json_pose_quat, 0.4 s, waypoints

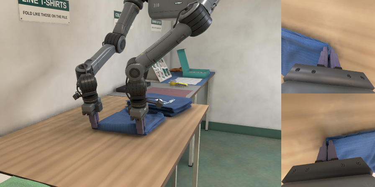R 462 -130 28, -22 -9 -97, -91 -35 24, 7. L 377 81 29, -22 -8 -97, 91 35 -24, 10. Base. Camera 1168 781 423, -73 -65 -21, -67 75 0
{"right": {"position": [0.462, -0.130, 0.028], "rotation": [0.100, 0.818, -0.562, -0.069], "gripper": 0.007}, "left": {"position": [0.377, 0.081, 0.029], "rotation": [0.068, -0.562, -0.818, 0.098], "gripper": 0.010}, "base": [0.000, 0.000, 0.000]}

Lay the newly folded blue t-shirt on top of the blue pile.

{"right": {"position": [0.510, -0.113, 0.133], "rotation": [-0.067, 0.766, -0.635, 0.068], "gripper": 0.006}, "left": {"position": [0.469, 0.105, 0.133], "rotation": [-0.067, -0.634, -0.767, -0.069], "gripper": 0.001}}
